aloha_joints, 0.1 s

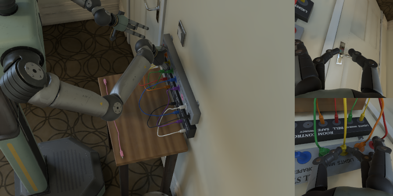R joints 44 4 -57 73 -35 -59 -1, 656 106 230, 55 22 -80, -14 97 17, 6, tips 0 -13 143, 23 78 145, 0 11 145, -23 77 145. L joints 20 60 -47 121 -23 -77 29, 540 352 268, 65 36 -67, -58 81 -13, 22, tips 0 21 145, 23 -100 131, 0 -19 147, -23 -100 132. Torso joints 914. Base. Camera 241 -971 1551, 17 55 -82, 97 -24 4
[0.342, 1.051, -0.824, 2.106, -0.403, -1.346, 0.506, 0.17, 0.000, 0.021, 0.145, 0.023, -0.100, 0.131, 0.000, -0.019, 0.147, -0.023, -0.100, 0.132, 0.769, 0.065, -0.997, 1.273, -0.604, -1.030, -0.022, 0.04, 0.000, -0.013, 0.143, 0.023, 0.078, 0.145, 0.000, 0.011, 0.145, -0.023, 0.077, 0.145, 0.914, 0.000, 0.000, 0.000]

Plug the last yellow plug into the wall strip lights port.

[0.342, 1.053, -0.826, 2.111, -0.401, -1.349, 0.507, 0.17, 0.000, 0.021, 0.145, 0.023, -0.103, 0.128, 0.000, -0.019, 0.147, -0.023, -0.104, 0.128, 0.764, 0.072, -1.000, 1.291, -0.599, -1.039, -0.019, 0.00, 0.000, 0.017, 0.125, 0.023, 0.078, 0.146, 0.000, -0.033, 0.112, -0.023, 0.078, 0.146, 0.914, 0.000, 0.000, 0.000]
